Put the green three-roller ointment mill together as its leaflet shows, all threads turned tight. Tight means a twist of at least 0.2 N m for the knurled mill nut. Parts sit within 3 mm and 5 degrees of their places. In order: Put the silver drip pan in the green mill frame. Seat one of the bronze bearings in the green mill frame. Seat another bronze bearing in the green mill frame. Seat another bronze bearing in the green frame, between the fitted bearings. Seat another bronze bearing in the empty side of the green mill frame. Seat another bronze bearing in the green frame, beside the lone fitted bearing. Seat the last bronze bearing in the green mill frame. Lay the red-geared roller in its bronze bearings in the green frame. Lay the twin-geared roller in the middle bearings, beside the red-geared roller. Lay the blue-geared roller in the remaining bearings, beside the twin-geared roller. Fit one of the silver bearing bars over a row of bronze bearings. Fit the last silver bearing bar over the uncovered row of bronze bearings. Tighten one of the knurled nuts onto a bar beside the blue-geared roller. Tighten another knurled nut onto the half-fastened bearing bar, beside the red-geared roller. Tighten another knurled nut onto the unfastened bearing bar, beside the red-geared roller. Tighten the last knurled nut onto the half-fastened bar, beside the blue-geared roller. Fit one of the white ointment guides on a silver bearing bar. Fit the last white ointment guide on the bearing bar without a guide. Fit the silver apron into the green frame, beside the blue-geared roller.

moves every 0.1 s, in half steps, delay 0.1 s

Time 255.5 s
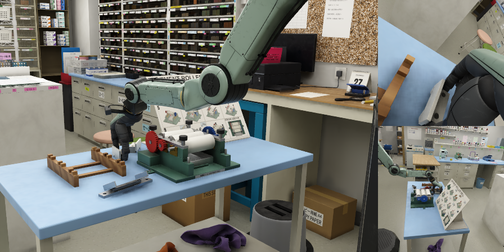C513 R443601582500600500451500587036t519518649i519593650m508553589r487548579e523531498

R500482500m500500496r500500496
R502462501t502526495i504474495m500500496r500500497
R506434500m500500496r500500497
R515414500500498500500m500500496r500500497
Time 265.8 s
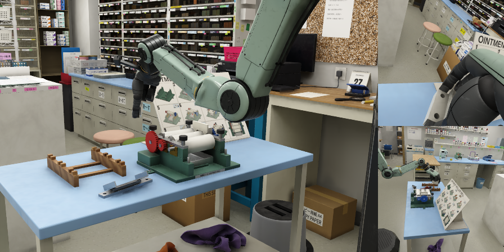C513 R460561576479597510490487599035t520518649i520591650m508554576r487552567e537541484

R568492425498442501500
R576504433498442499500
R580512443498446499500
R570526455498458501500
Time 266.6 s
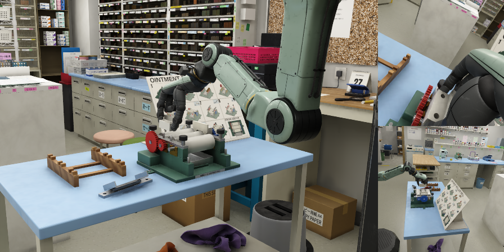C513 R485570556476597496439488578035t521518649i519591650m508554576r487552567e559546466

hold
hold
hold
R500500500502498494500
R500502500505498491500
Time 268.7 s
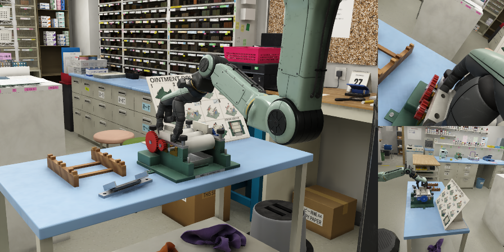C513 R485576556481598498437490577039t520516649i520593650m508554576r487552567e559546465

Rt500498500i500502500
Rt500494500i500507500m500499504r500498504
Rt500492500i500509500m500498508r500497507
Rt500495500m500498509r500497509
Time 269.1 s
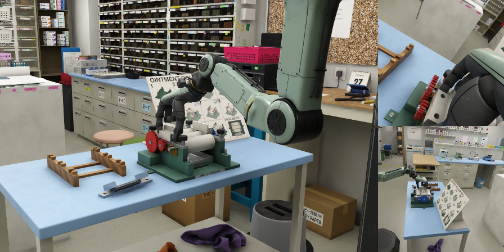C513 R485576556481598498437490577046t520511649i520599650m508553579r487550571e559546465

Ri500503500m500499508r500498507
R500496500m500500506r500500505
R500472500t499501500r500500503
R500450500m500501502r500500502
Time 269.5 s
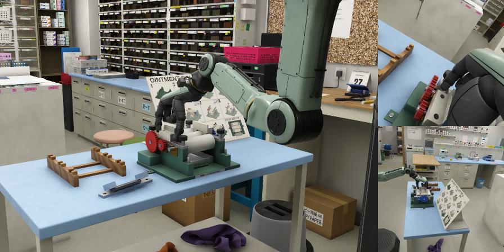C513 R485573556481598498437490577049t520509648i520602650m508552588r487549578e559546466

R500448500
R500458500m500500501r500500501
R500476500
hold
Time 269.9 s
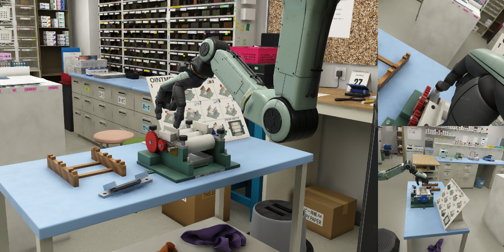C513 R485564556481598498437490577048t519510648i520602650m508552589r487548580e557546468

hold
hold
Rt500497501i501504501m500500505
Rt500491501i504510501m499503524
Rt500483500i506514501m498527549
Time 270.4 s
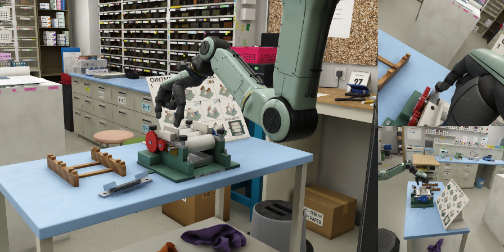C513 R485564556481598498437490577054t519506649i521607651m508552597r487548580e557546468

Rt500481499i509518499m500564553
Rt500486498i507512498m501562535
Ri505507498m502547511
Rm501521500
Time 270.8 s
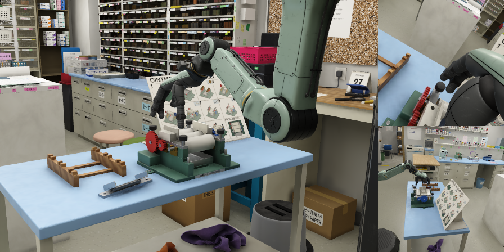C513 R485565556481598498437490577114t519487647i530624649m508616650r487548580e557546468

hold
R497498495500498500500i500501500
R480498474498486499500
R464498449498468501500
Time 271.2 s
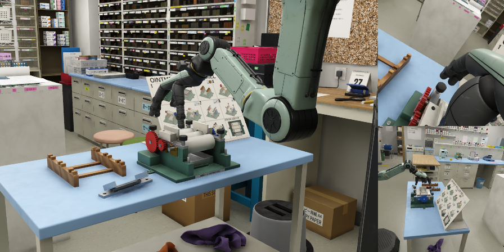C513 R483564554481598496434490574115t519487647i531626649m508625650r487548580e557546468

R452500433496444501500
R445504427492424500500
R446508432490416499500
R450510439490414499500
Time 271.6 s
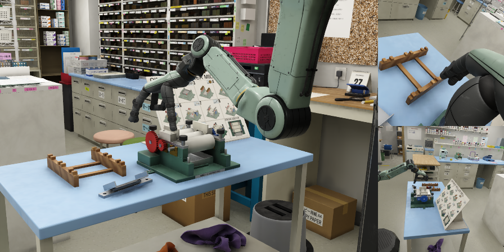C513 R472565538487598483405493531115t519487647i531626649m508625650r487548580e552545475

R452516441490414497500
R452522441491414495500
R452530441491418494500
R455536444493422494500
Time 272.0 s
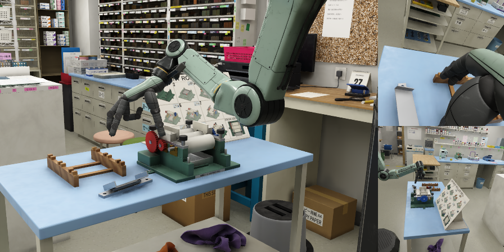C513 R462571524506597475405497468115t519487647i531626649m508626650r487548580e539540489

R465550453495430495500
R473562462497438495500
R484564469497452497500
R493552481498476499500
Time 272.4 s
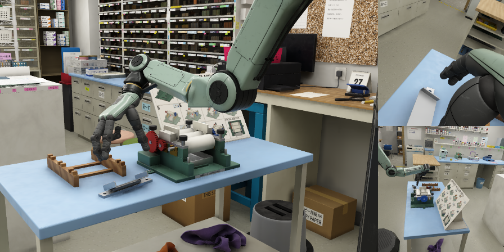C513 R457584515521595478431499427115t519487647i531626649m508626650r487548580e525533495

R500534492500494500500
R502514499
hold
hold
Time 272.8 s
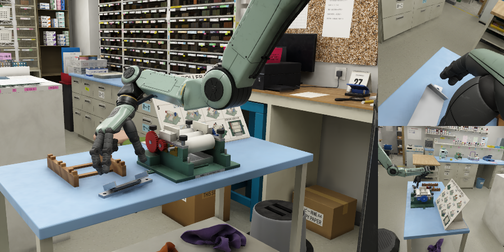C513 R457588514522595479433499425115t519487647i531626649m508626650r487548580e524533495

R500500500
Rt500494498i497505498m497504500
hold
hold
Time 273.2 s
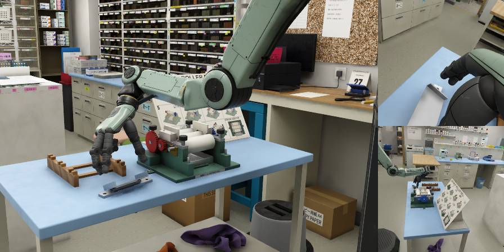C513 R457588514522595479433499426115t519483646i528629648m506628650r487548580e524533494

hold
Rm500501500
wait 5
R502522499500498500500
R503544495
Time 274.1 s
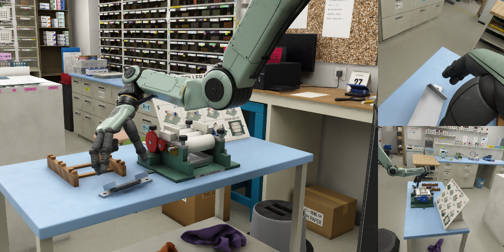C513 R457590514522595479433499425115t519481645i528630647m505630650r487548580e524533494

R506550493
R505544495
R503526497
hold
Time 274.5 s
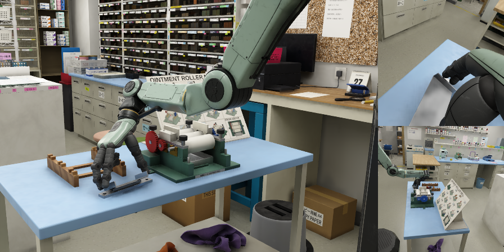C513 R458599513522595479434499425115t519481645i528630647m505630650r487548580e525533494

hold
hold
Rt501508503i503491503m503494500
Rt500511503i503488503m503491500
Ri502489502
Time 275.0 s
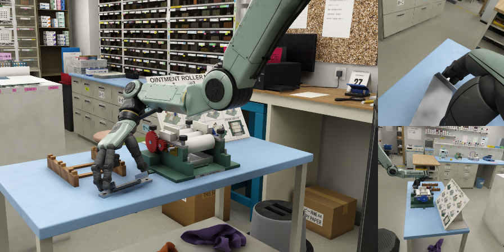C513 R458599513522595479434499425115t519486647i530624649m507625650r487548580e525533494

Rt500503501i501498501m501495500
Ri500498500m500499500
Rt500517505i500490503m500493501r500500498
Rt501532505i499481503m500485501r500500496
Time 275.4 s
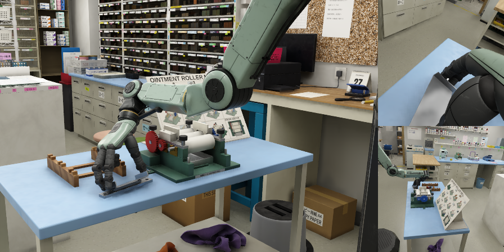C513 R458599513522595479434499425115t519487648i531622649m508622650r487548579e525533494

Rt501544504i499477503m500479500
Rt501543504i499477503r500500496
Rr500500497
Rr500500497
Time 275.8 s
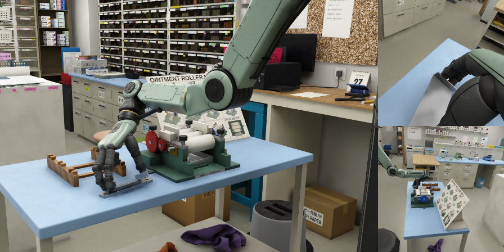C513 R458599513522595479434499425112t520490648i531621650m508621650r487549574e525533494

Rr500501497
hold
Rr500501497
hold
R500498500r500501497
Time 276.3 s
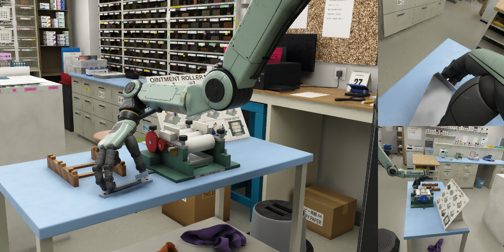C513 R458599513522595479434499425112t520490648i531621650m508621650r487550571e525533494

R500494500
R500486500
R500480500r500501499
R500474500
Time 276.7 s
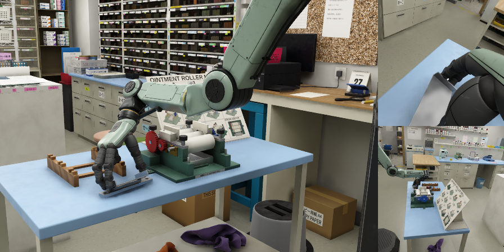C513 R458597513522595479434499425112t519490648i531621650m508621650r487551568e525534494

R500472500
R500476500
R500484500
R500490500
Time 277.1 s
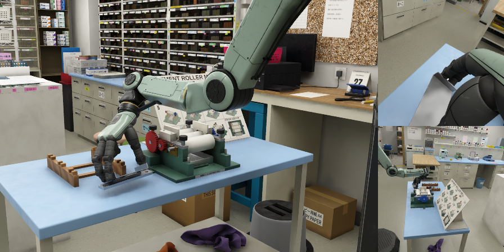C513 R458592513522595479434499425112t519490648i531621650m508621650r487551568e525534493

hold
hold
hold
R511468507497512495500
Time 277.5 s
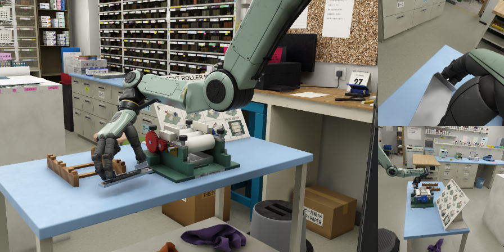C513 R458592513522595479434499425112t519490648i531621650m508621650r487551568e525534493

R523436514495526488500
R530422519495544486500t502540504i498477503
R534422520497558487500
R537426518500566485500
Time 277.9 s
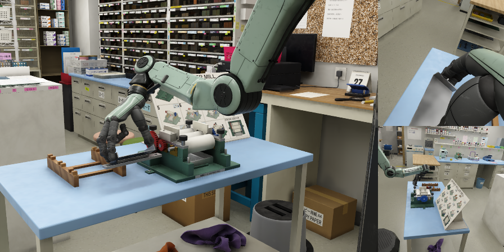C513 R464576516522593469413504450112t519490648i530621650m508621650r487551568e533537491

R537432518500570485500
R538438519502572486500
R542442520504574486500
R548446521506576487500
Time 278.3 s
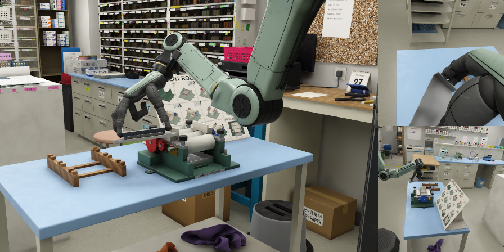C513 R473562521511592461401514505112t519489648i530621650m508620650r487551568e544542483

R550452522508576488500
R553458520508576488500
R554464521509576490500
R558472522509576490500
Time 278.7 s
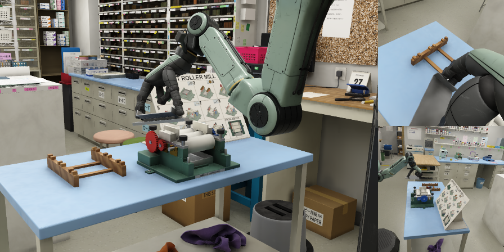C513 R484552525495594465423519561112t519489648i530621650m508620650r487551568e552545474

R561480521509576490500
R563488521511576490500
R565496522513576491500
R565506522513576491500
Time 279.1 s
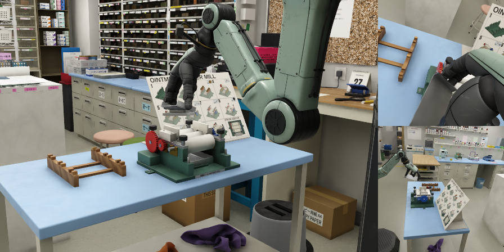C513 R497549531483596479472516595112t519489648i530621650m508620650r487551568e559546463

R565516520512578493500
R563526521512578495500
R561538521512578495500
R553554520513576497500
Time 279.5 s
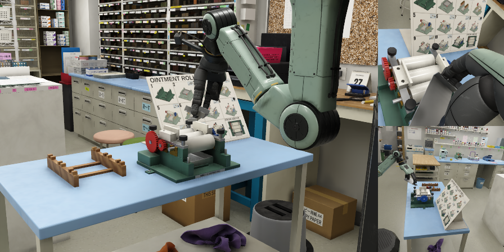C513 R512555536479598499532508594112t519489648i530620650m508620650r487551568e567546455

R540566521515570500500
R527574522515564500500
R513578522514552502500t503540504m499480500
R501576521511538505500
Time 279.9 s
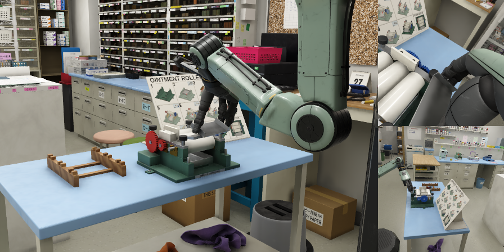C513 R518571542482596520573500568112t519489648i530620650m508620650r487551568e570546453

R494560515507520504500
R493538511
R497518505
hold
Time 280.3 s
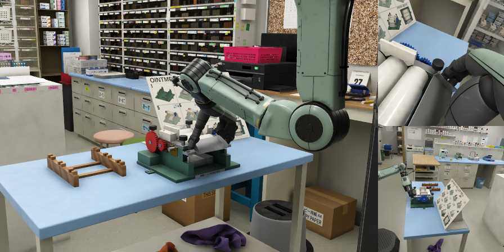C513 R517581545482595524579499562112t520489648i530620650m507620650r487551568e569546454

R500498500
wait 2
R501500498t500540504i500477503m500480500
R503504497
R502508499
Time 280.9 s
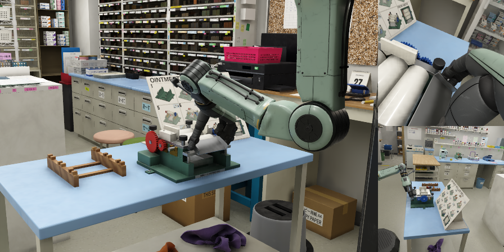C513 R517581545482595524579499562112t520489648i530620650m507620650r487551568e570546453

R502510501
R500514500
R501516498
R501516498
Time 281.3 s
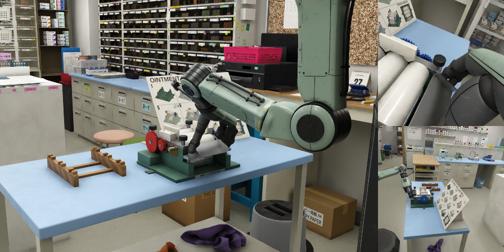C513 R517584545482595524579499562112t519489648i531620650m508620650r487551568e570546453

R500514500
R500508500
hold
hold
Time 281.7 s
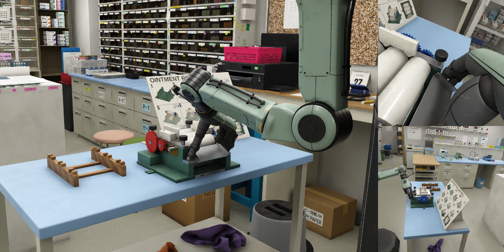C513 R518586545482595524579500562112t520489648i531620650m508620650r487551568e570546453

Rt497505501i500505499m500508500
Rt495485494i501506499m500511499
Rt494478489i501507498m500513498
Rt495475488i501507498m500508499
R500502500t499488493i500504498m500499500
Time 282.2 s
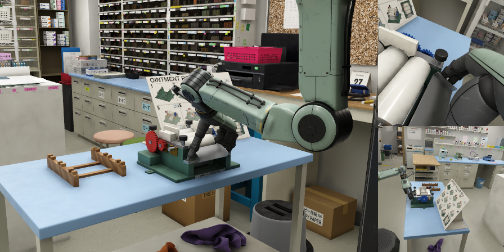C513 R518587545482595524579499562115t514473641i531627648m508631649r487551568e570546453

Rt501506503i500501500m500495501
Rt502513507i500498501m500494501
Rt501513507
hold
